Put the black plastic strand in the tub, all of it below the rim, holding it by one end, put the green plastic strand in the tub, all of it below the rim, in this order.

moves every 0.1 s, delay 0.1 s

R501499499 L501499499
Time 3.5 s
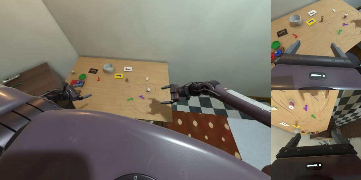C561 R552650328427567514483502401110e626566255 L408652339547565560574509433110e384533287

B503501500
B510503500
B519506500
B528508499
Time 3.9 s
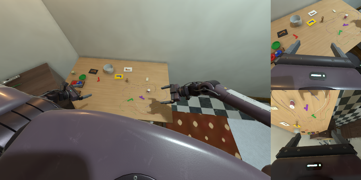C561 R552650329427567514483502401110e626567258 L408652340547564561574509433110e384533289

B536510499
R500501502 B542512499
B546514500
L500499498 B547514499
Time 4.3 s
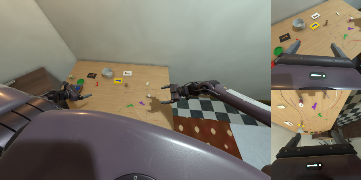C561 R552651329427567514483502401110e626567256 L408652340547565560574509433110e384533287

B546513499
B544513499
B540512500
B533509500
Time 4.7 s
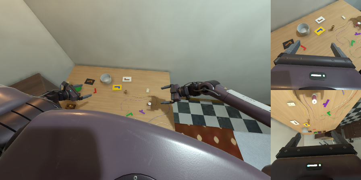C561 R552650328427567514483502401110e626566254 L408652339547565560574509433110e384533286

B525507500
B516505499
B507502499
hold
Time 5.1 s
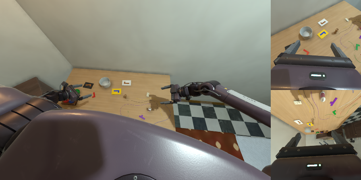C561 R552650327427567513483502401110e627566253 L408652338547565560574509433110e384533285

hold
hold
hold
hold
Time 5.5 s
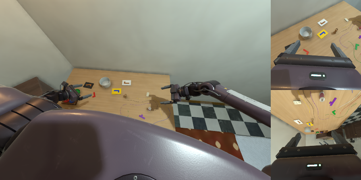C561 R552650329427567514483502401110e626566256 L408652340547565561574509433110e384533288

hold
hold
hold
hold
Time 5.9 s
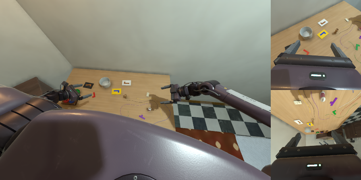C561 R552650328427567514483502401110e626566255 L408652339547565560574509433110e384533287

R501503499e499504502 L501502499e500504500
R500509499e499510502 L501508500e500510500
R500515499e499516502 L501515500e500516500
R500520499e499520502 L500520499e499522499
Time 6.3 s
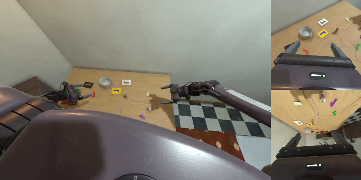C561 R552651328427567514483502401110e626567255 L408652340547565560574509433110e384533287

R501525499e498524503 L500525498e498526498
R501524499e498523503 L501524498e498525498
R501521498e499521502 L501520498e499522499
R500519499e499520501 L500518499e500520500
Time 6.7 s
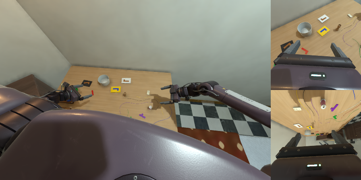C561 R552652328427567514483502401110e626567256 L408654339547565560574509433110e384535286

R501519499e499520502 L501518499e500520501
R501517499e500519501 L501517499e500518501
R500518499e500520501 L501518499e500519500
R500520499e499522502 L500520499e500522500
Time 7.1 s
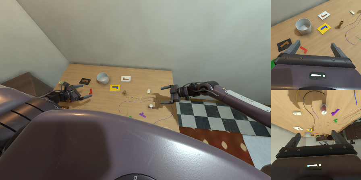C561 R552652328427567514483502401110e626567256 L408654340547565560574509433110e384535286

R500521498e499522502 L500520498e500522500
R501520499e499521501 L501519498e500521500
R501517499e500519501 L501517499e501518501
R501512499e501516500 L501511499e502513502
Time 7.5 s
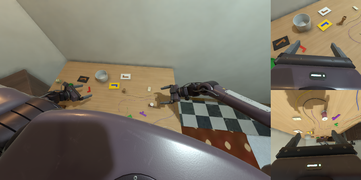C561 R552652328427567514483502401110e626567256 L408653339547565560574509433110e384534287

L500504499e502507503
Le500502500
hold
hold
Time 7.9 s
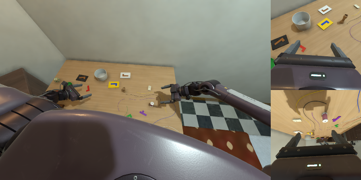C561 R552650329427567514483502401110e626566255 L408652340547565561574509433110e384533287

hold
R512499493501502496500 L515500497498500501496
R524497488502504491500 L530500495497500502489
R533495484503506488500 L542499493496500502500
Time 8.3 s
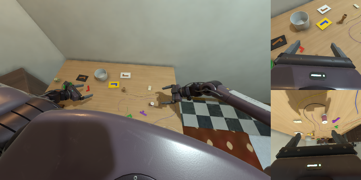C561 R557650326432572517480504402110e629564251 L415652339546567559574508433110e385531287

R537494482503506486500 L549499492494500502481
R539494481503506485500 L552499492494500503500
R538494482503506485500 L552500492494500503493
R538494482503507485500 L552500492494499503500
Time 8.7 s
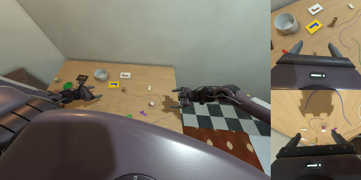C561 R573647319452583527473515405110e633557237 L436652336543573553574505433084e385530289

R538494482503507485500 L552500492494499503493
R539493481503506485500 L552500492494500502500
R539493481503506486500 L551500492494500502493
R539493481503507486500 L551500492494500503500
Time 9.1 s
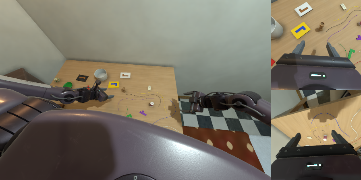C561 R591644311474590535468526409110e635552223 L460653334539579546575502433070e382543284

R538493482503507485500 L551500492494500503493
R538492482503506485500 L550500492493500503500
R538492482503506485500 L551500492493500503493
R534493484503506487500 L552500492494500503500
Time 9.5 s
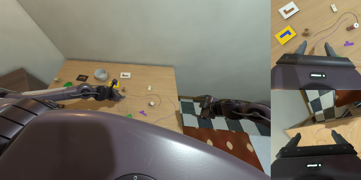C561 R608641304499591541467538414110e633548211 L482653331536585539575499434056e386577277

R527495487502505490500 L552501491494500502493
R515497492501503494500 L552501491493500502500e558560514
L552501492493500503493e566552516
L552500492494500503500e570541518
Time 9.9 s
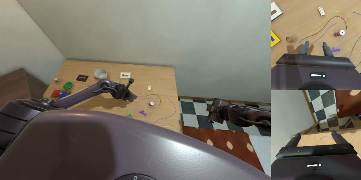C561 R615639300510590543466543416110e632546205 L506653329532590531575495434042e410603283

L551500491494500503493e572530517
L551500490494500503500e572520518
L551500491494500503492e564504526
L550503492493500503500e556492532
